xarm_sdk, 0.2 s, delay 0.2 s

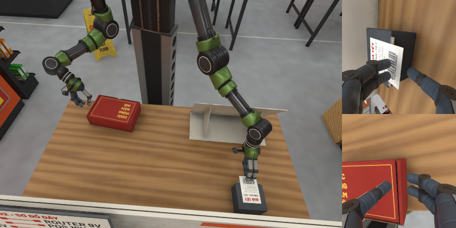R 387 -199 133, 16 27 -95, 18 -95 -24, 24, tips 0 -21 145, 12 20 147, -12 20 147. L 449 693 81, 71 22 -67, -64 -20 -74, 26, tips 0 22 145, 12 -21 146, -12 -20 146. Base. Camera 878 457 955, -57 -19 -80, -35 94 2
right.set_servo_cartesian([386.6, -199.3, 133.0, -165.7, -11.5, 7.8])
right.set_gripper_position(161)
right.move_thumb(0.0, -21.0, 145.2)
right.move_index(11.5, 20.2, 146.7)
right.move_middle(-11.5, 19.8, 146.6)
left.set_servo_cartesian([448.7, 693.3, 80.7, -132.3, -0.3, -72.8])
left.set_gripper_position(173)
left.move_thumb(0.0, 21.9, 145.1)
left.move_index(11.5, -21.2, 146.2)
left.move_middle(-11.5, -20.3, 146.2)
base.move(0.0, 0.0, 0.0)

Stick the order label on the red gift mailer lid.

right.set_servo_cartesian([386.1, -199.4, 133.0, -165.6, -11.5, 7.8])
right.move_thumb(0.0, -21.6, 145.6)
right.move_index(11.5, 19.5, 147.1)
right.move_middle(-11.5, 19.6, 146.8)
left.set_servo_cartesian([469.5, 699.5, 80.8, -132.2, -0.2, -72.8])
left.set_gripper_position(175)
left.move_thumb(0.0, 22.2, 145.1)
left.move_index(11.5, -21.3, 146.2)
left.move_middle(-11.5, -20.6, 146.2)
base.move(0.1, 0.1, 0.0)
